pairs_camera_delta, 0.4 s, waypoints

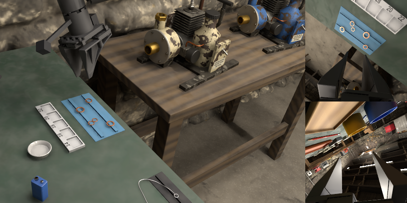R -148 283 375, 88 18 44, -13 -81 58, 75. L -168 -69 853, 24 82 53, -82 -12 56, 38. Camera 1399, 14 -80 -59

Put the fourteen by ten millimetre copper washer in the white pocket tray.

L: position x=+30 y=+44 z=-8 rotation rx=+13.0 ry=+18.6 rz=+18.8 grip=-13
